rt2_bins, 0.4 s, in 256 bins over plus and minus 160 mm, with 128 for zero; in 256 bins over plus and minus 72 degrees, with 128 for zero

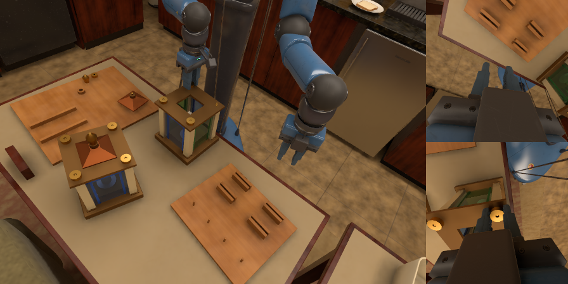R 333 12 196, 0 0 -100, -94 34 0, 24. L 502 379 220, 0 0 -100, 1 -100 0, 28. Base. Camera 992 280 765, -62 -14 -77, -37 92 13

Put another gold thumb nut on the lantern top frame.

0 128 128 129 128 128 125 148 128 128 128 128 128 128 179 128 128 128
